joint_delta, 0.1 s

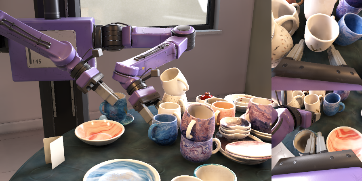R joints 120 -2 62 97 84 17 30, 434 240 95, 22 73 -65, 97 -25 6, 8. L joints 108 82 54 137 -5 107 75, 458 395 24, 55 54 -64, 72 -69 4, 70. Torso joints 548. Camera 1350 237 414, -95 8 -30, 8 100 0

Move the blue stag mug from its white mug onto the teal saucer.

R503496496501482496520518 L500500500501499501500499
